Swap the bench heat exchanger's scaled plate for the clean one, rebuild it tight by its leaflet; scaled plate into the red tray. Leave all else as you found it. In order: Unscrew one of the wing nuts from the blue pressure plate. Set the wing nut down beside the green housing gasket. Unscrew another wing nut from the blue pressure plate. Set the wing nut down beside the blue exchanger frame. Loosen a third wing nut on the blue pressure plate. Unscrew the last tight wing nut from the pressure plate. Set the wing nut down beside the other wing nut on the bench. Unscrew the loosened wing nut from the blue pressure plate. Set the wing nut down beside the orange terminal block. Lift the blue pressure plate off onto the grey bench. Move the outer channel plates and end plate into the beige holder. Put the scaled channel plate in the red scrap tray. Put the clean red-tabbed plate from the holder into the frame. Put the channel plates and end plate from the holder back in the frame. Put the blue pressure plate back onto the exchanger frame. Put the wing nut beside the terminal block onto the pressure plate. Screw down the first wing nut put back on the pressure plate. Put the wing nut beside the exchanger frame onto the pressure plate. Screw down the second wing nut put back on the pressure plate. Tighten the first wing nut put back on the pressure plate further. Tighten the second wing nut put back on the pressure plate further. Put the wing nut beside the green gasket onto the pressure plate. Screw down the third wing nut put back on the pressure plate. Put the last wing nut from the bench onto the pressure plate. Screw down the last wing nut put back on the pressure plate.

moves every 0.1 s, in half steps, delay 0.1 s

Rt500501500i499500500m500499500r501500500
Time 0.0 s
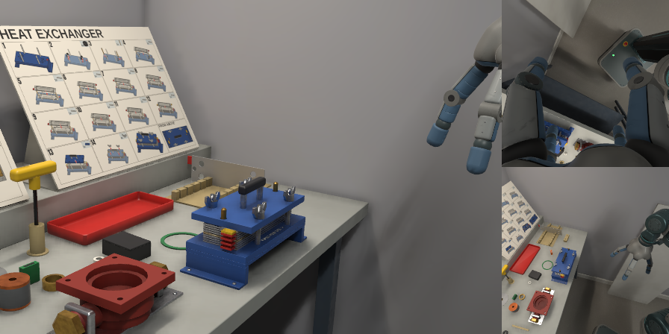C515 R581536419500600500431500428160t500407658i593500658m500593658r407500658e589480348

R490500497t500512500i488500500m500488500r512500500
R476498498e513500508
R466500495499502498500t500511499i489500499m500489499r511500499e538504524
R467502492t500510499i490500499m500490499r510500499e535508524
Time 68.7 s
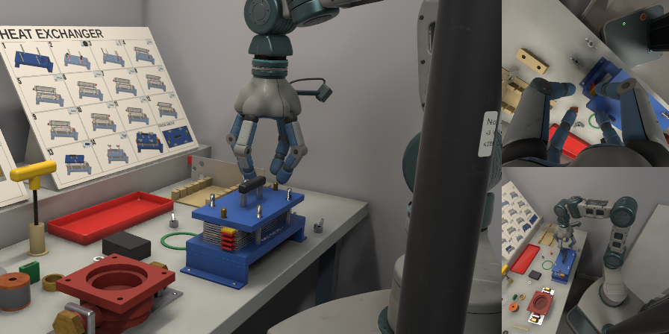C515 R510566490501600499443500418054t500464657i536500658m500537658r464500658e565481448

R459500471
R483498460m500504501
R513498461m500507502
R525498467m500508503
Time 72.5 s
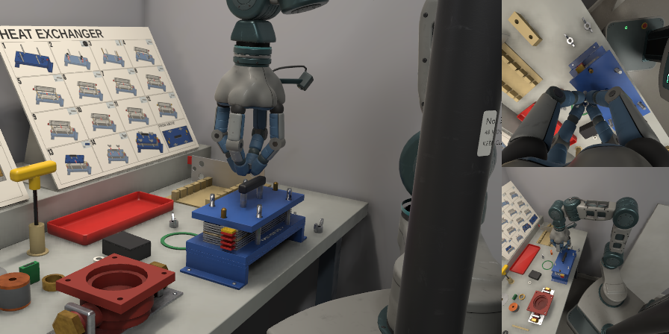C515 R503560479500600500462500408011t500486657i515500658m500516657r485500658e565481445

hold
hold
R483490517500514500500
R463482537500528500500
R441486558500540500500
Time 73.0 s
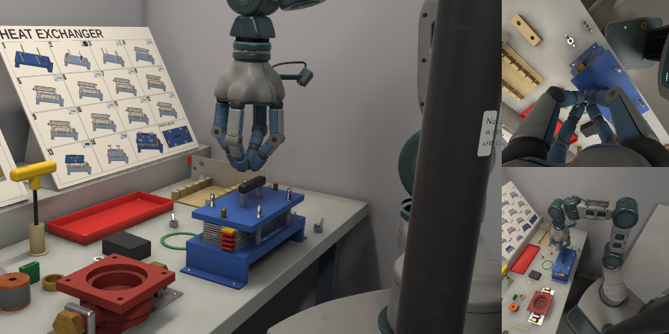C515 R502558480500600500458500409011t500486657i515500658m500516657r485500658e564481446

R429496572500550500500
R424512578500554500500
R426532574502556499500
R444564556503556500500
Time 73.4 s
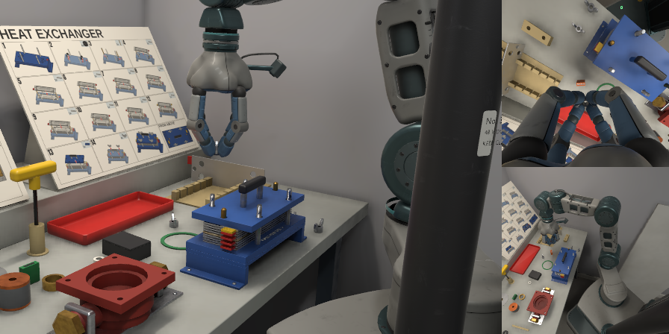C515 R488557494500600499431499428011t500486657i515500658m500516657r485500658e547484455

R463590537503554500500
R483602520501552502500
R492598509501546502500
R497578502501530502500
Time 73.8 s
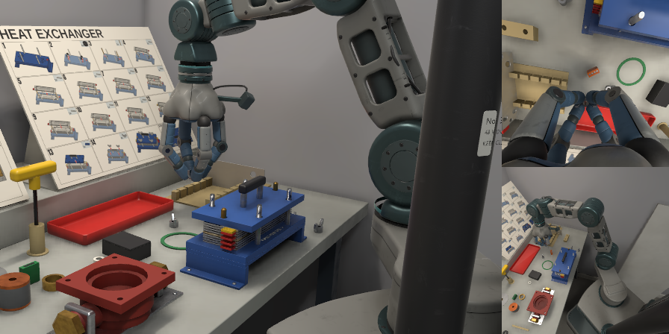C515 R479574502501600499408500460011t500486657i515500658m500516657r485500658e535489462

R500556500
R502540499
R502528499t500505498i490500495m500491495r510500495
Rt500502499i497500498m500497498r504500498
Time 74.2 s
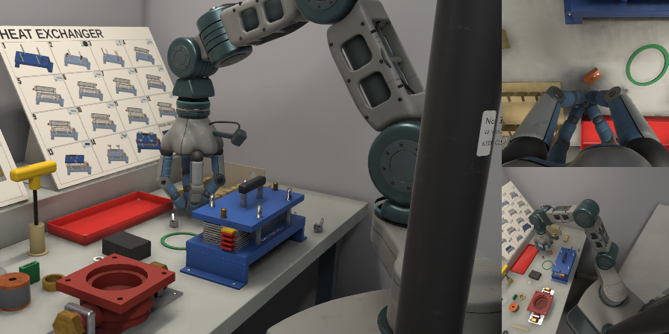C515 R479587503500600499404500473011t500486657i515500658m500516657r485500658e532492465

R500498500t500499500i501500500m500501500r499500500
Rt500497500i503500500m500503500r497500500
Rt500495500i505500500m500505500r495500500
Rt500489500i511500499m500510500r489500499
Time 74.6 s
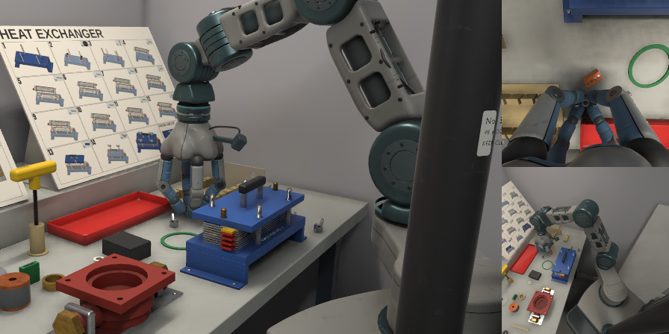C515 R479588503500600500404500472015t500484657i517500658m500518657r483500658e531492465

Rt500492500i509500499m500507500r491500499
Ri506500500r494500500
hold
R500496500t500497500i503500500m500504500r497500500
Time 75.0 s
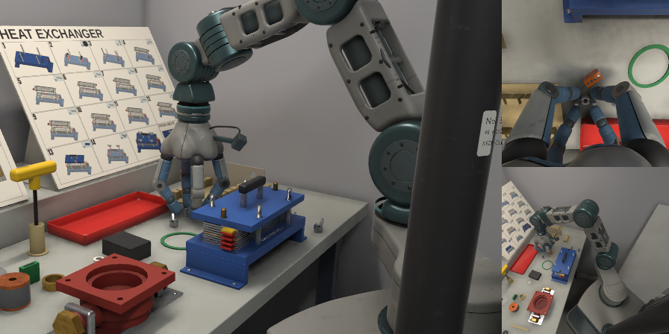C515 R479588503500600500404500472032t500474657i526500657m500525657r474500657e531492465

R500474500
R500446500t500497500r498500500
R502412496
R507388490
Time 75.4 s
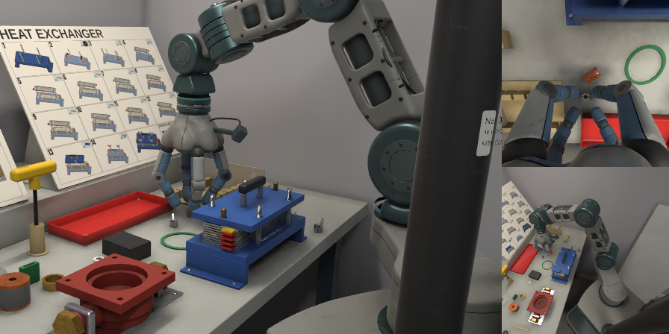C515 R478583503500600500404500472038t500472657i529500657m500529657r471500657e533491464

R519380471e542476466
R533392451e555474460
R552430422
R565468400
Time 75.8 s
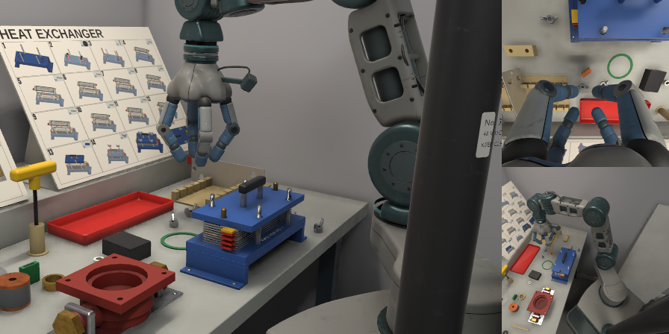C515 R482559497500600500404500472039t500471657i529500657m500529657r471500657e542485457

R573492390
R574500388
R571506394499500498500
R565514405
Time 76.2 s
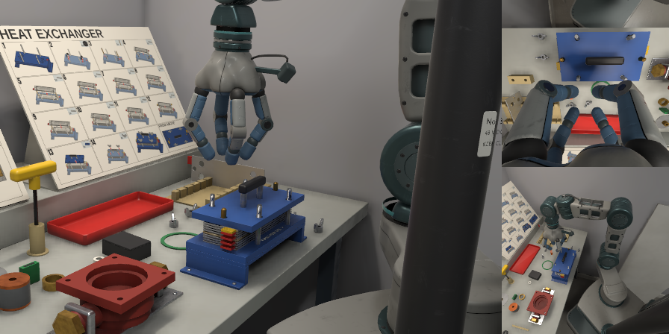C515 R497555476499600501404500472039t500471657i529500657m500529657r471500657e562480444

R541532440
R515546477
R500536497
hold
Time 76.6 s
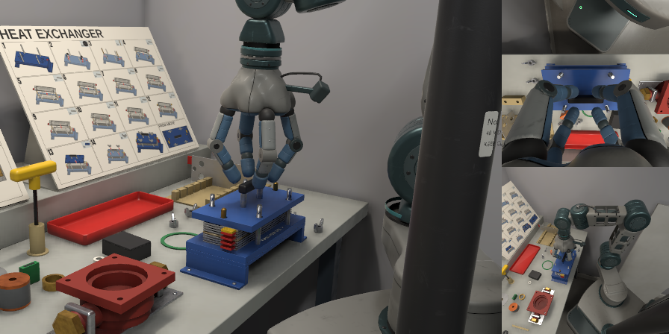C515 R506561463500600501404500472039t500471657i529500657m500529657r471500657e573481440

hold
hold
Rt500506500i495500500m500495500r506500500
Rt500502500i498500500m500499500r502500500
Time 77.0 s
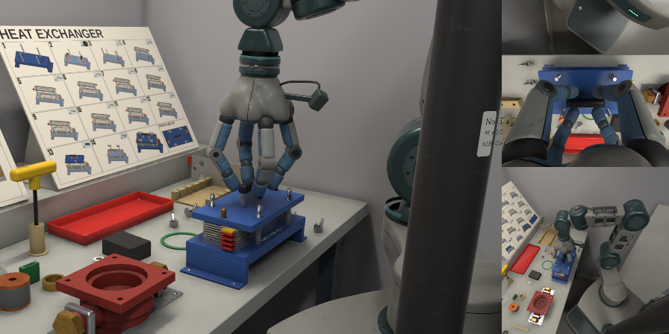C515 R506563463500600500404500472039t500471657i529500657m500529657r471500657e572481440

Rt500506498i491500497m500491497r509500497
Rt500505500i495500500m500496500r505500500
Rt500504501
Rt500503501m500499501r497500501
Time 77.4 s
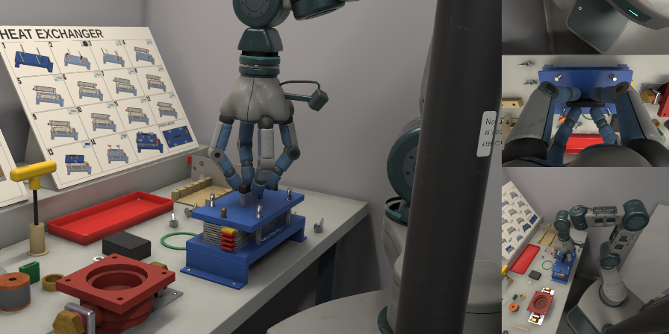C515 R506563463500600500404500472027t500477656i522500656m500523656r477500656e572481441

Rt500501500i503500501m500497501
Rt500499500m500496501
Rt500504498i494500498m500495498r507500498
Rt500510495i485500493m500488493r516500493
Rt500510496i486500494m500489494r515500494
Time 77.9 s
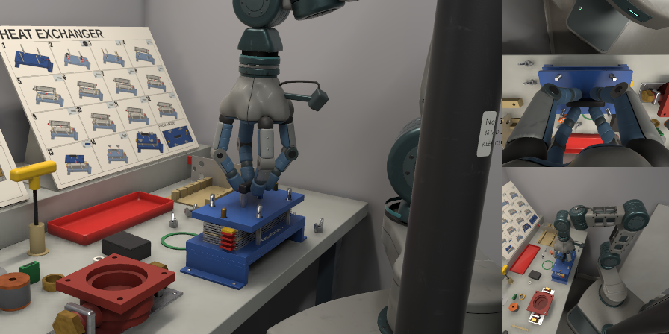C515 R506563463500600500404500472024t500478657i523500657m500521658r476500657e572481440

R500498500t500509496i488500494m500487493r513500494
R500492500t500509496i487500494m500487493r514500494
R500484500
R500472500t500510495i485500493m500485492r516500492
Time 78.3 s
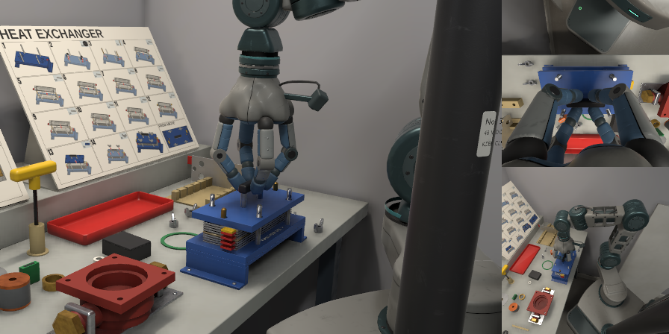C515 R506563463500600500404500472020t500481656i520500656m500520656r480500656e572481440

R500452500t500512495i483500492m500483491r518500491
R500436500t500513493i481500490m500481489r520500489
R500452500
R500480500
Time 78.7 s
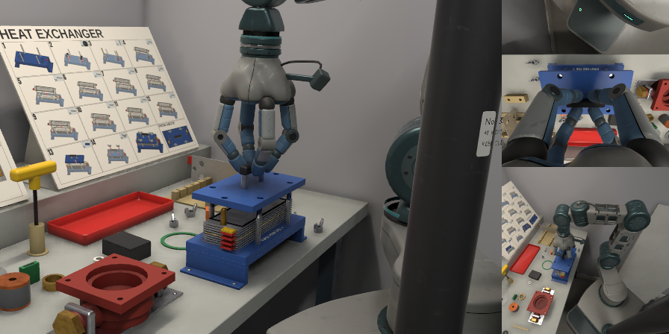C515 R506554463500600500404500472019t500481656i519500656m500520656r480500656e574481440

Rt500512494
hold
hold
hold
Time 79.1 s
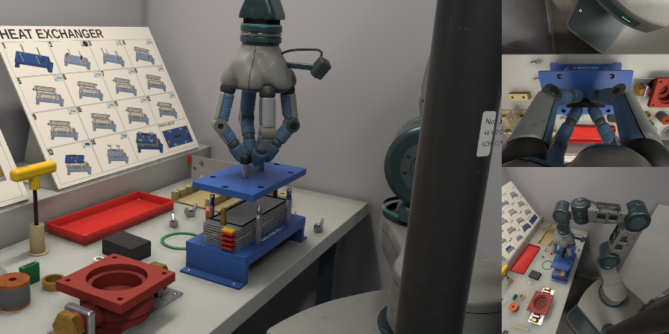C515 R506552463500600500404500472019t500482656i519500656m500520656r480500656e574481440

R514496519
R530496545
R548496569
R556496583
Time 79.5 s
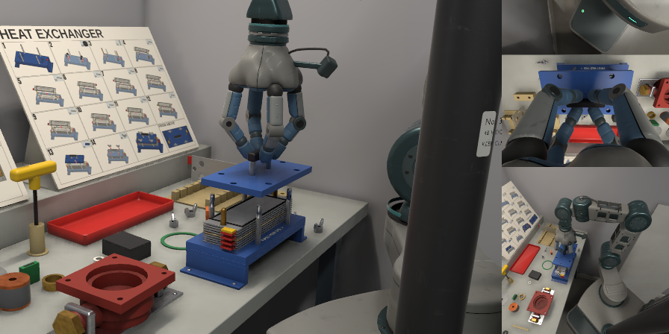C515 R510552469500600500404500472019t500481656i519500656m500520656r480500656e575481439

R559496588
R561498589
R560498592
R560496592
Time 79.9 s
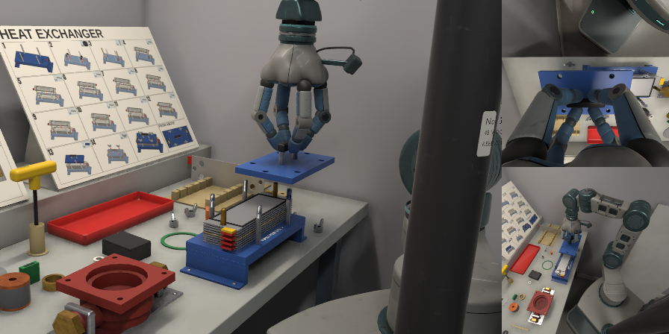C515 R522552488500600499404500472019t500481656i519500656m500520656r480500656e575480439

R560496592
R562498591
R561506589
R556520586
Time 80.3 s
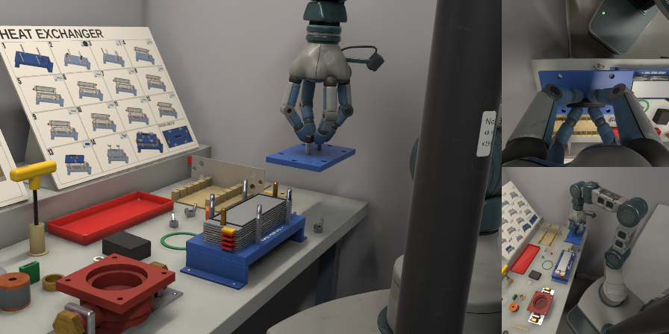C515 R535552507500600499404500472019t500481656i519500656m500520656r480500656e573481446

R542548568e501514549
R530578548
R517592527
R507592512
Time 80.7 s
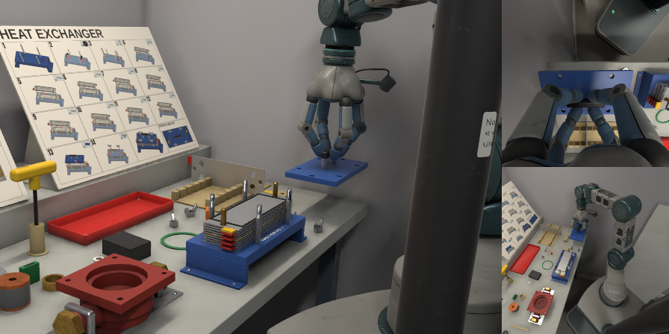C515 R543564520500600499404500472019t500481656i519500656m500520656r480500656e573483456

R500574503
R499554498
R499534498
R499526498t500509496i486500493m499485492r515500492
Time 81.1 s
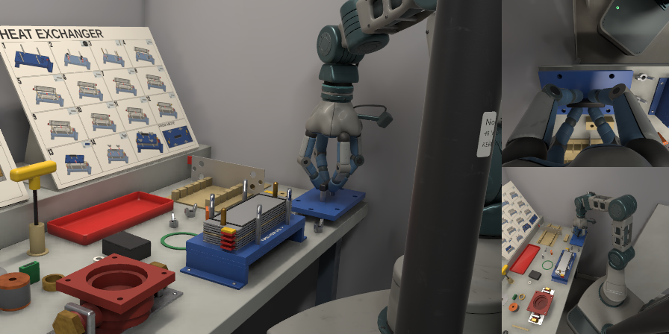C515 R544580521500600500404500472019t500481656i519500656m500520656r480500656e571485461

R499514498t500503499i495500498m500495498r505500498
Rt500499500i501500500m500501500r499500500
Rt500497500i503500500m500503500r497500500
Rt500495500i505500500m500505500r495500500
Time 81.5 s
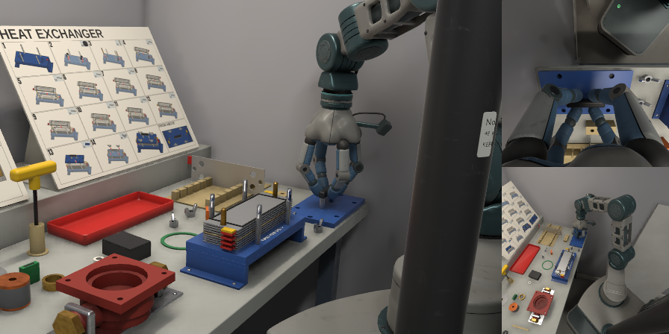C515 R544582521500600500404500472022t500480657i520500657m500521657r479500657e571486462

Rt500490500i510500500m500509500r491500500
Rt500490501i510500501m500510501r490500501
Rt500494501i506500501m500505501r495500501
hold
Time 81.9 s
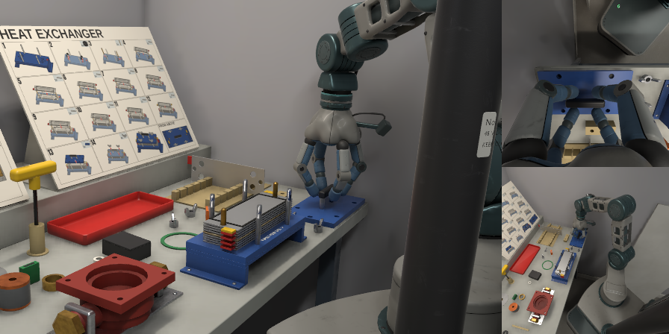C515 R544582521500600500404500472041t500470657i530500657m500530657r470500657e571486462

hold
R500472500
R499442498t500494500i506500500m500506500r494500500
R495414489t500482500i518500500m500518500r482500500
R487404472t500473500i527500500m500528500r473500500
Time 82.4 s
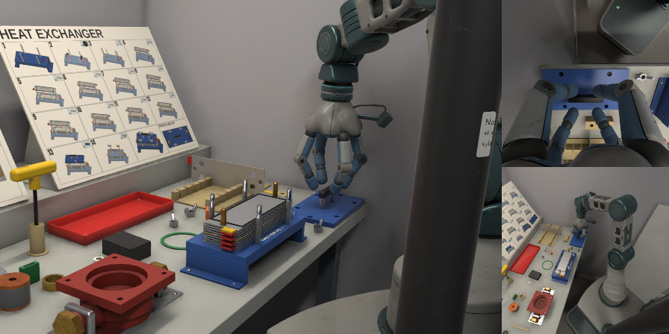C515 R543576521500600500404500472044t500468658i532500658m500531657r468500658e572485460

R472420441m500523500
R457450410
R450478391
R448494385
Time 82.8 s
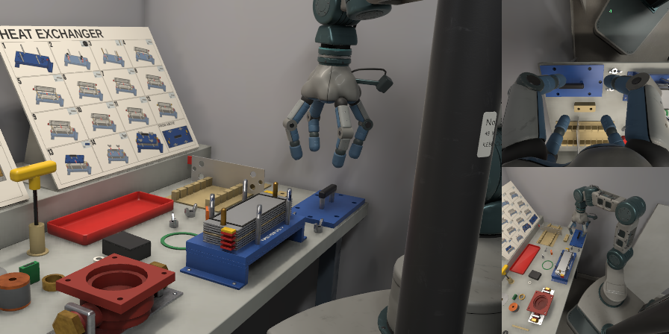C515 R538560510500600501404500473096t500442658i556500658m500557658r444500658e574481448

R446500383
R445502384i501500500r499500500
R446502386
R448502389
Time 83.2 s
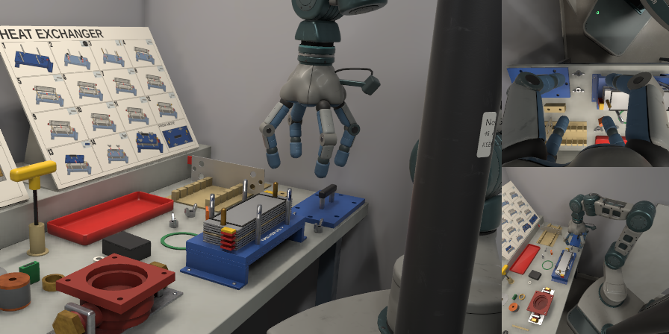C515 R527559486500600501404501473098t500441658i558500658m500559658r442500658e580481437

R459502406
R468502429
R482500461
hold
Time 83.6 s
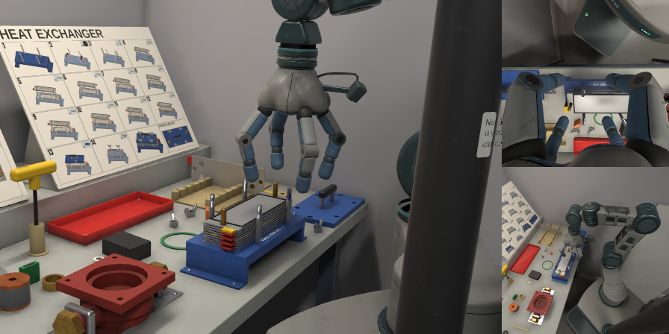C515 R519560466500600501404501473098t500441658i559500658m500559658r441500658e583482436

hold
hold
R478502511
R458508524
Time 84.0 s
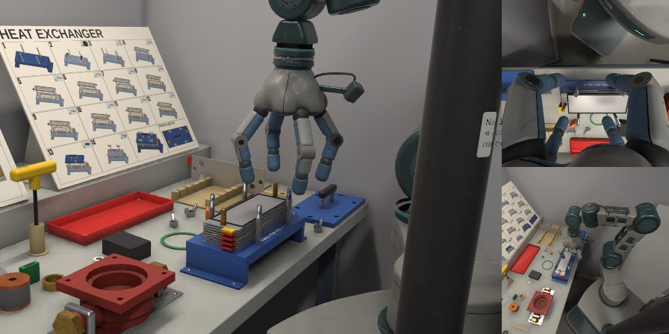C515 R518559465500600500404500473098t500441658i559500658m500559658r441500658e583482436

R455536526498500501500
R467562519
R484564509
R492552503
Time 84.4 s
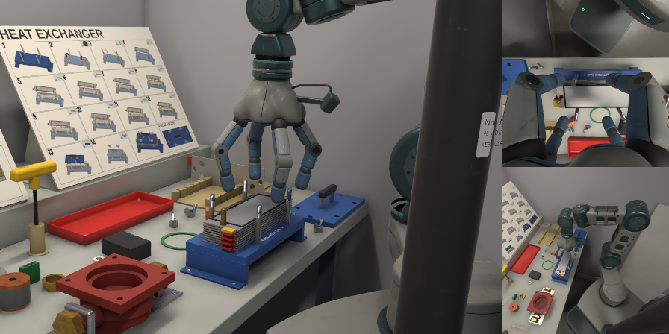C515 R510566469500600499404500473098t500441658i559500658m500559658r441500658e573481440

R500538500
R503528500
R500514500
R500504500
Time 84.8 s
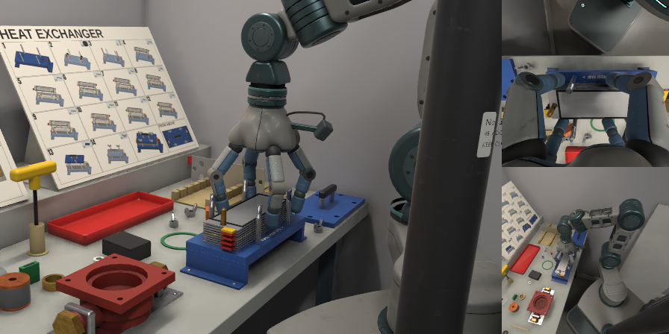C515 R509575469500600499404500472098t500441658i559500658m500559658r441500658e569480442

hold
hold
Rt500505500i495500500m500495500r505500500
hold
Rt500505500i495500500m500495500r505500500
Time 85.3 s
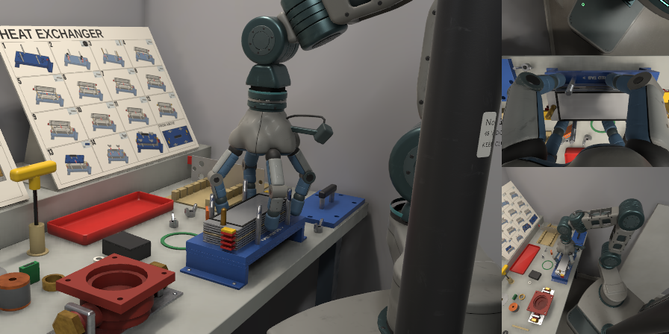C515 R509576469500600500404499472094t500444658i557500658m500557658r443500658e569480442

Rt500505500i495500500m500495500r505500500
Rt500505500i495500500m500495500r505500500
Rt500501500i499500500m500499500r501500500
Rt500509498i485500497m500485497r515500497
Rt500519495i471500492m500470492r530500492
Rt500525493i463500488m500463488r538500488
Rt500519495i470500491m500470491r531500491
R500498500t500512498i480500496m500480496r520500496
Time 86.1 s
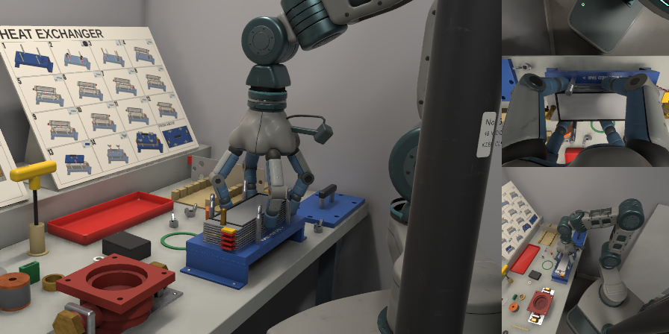C515 R509576469500600500404499472080t500451657i550500657m500550657r450500657e569480442

R500496500t500509499i484500497m500483497r517500497
R500488500i485500497m500484497r516500497
R500480500
R500480500
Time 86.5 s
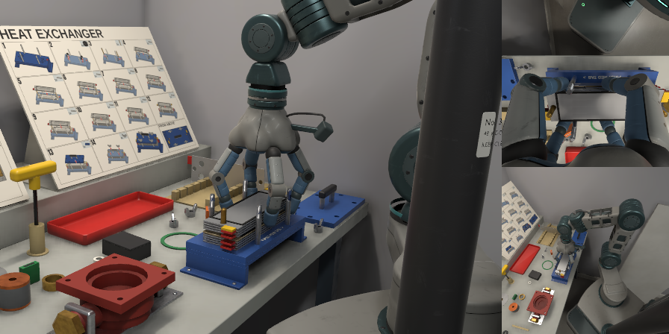C515 R509575470500600500404500472081t500450657i550500657m500551657r449500657e569480442

hold
R500494500
hold
hold
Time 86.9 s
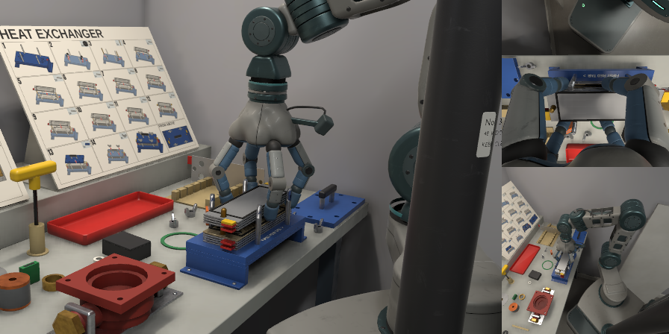C515 R509572470500600500404500472081t500450657i550500657m500551657r449500657e570480441

hold
R500484500498498501500
R500470500497498502500
R500456500
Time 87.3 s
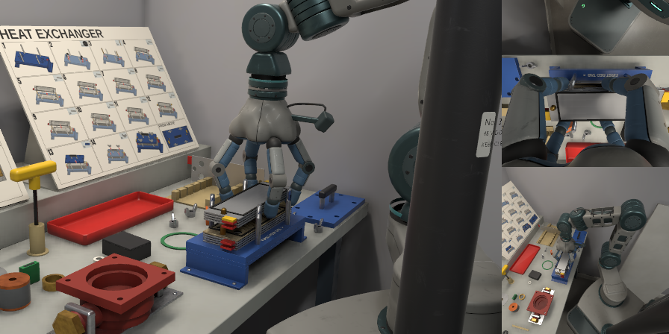C515 R509571469499600499404499472081t500450657i550500657m500551657r449500657e571481441

R502452503
R506450525e506498505
R513454552
R518470576
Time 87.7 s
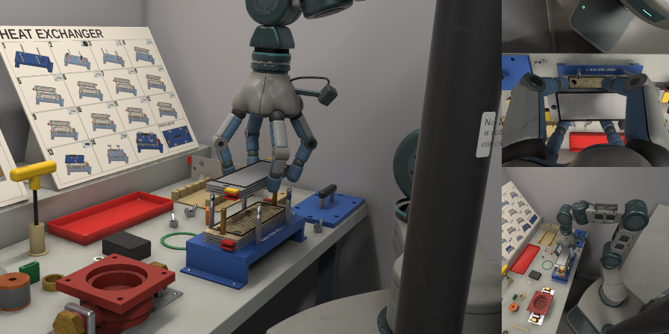C515 R510561473499600499404499472081t500450657i550500657m500551657r449500657e573480440

R519488587
R521498593
R524498597500502500500
R523498595
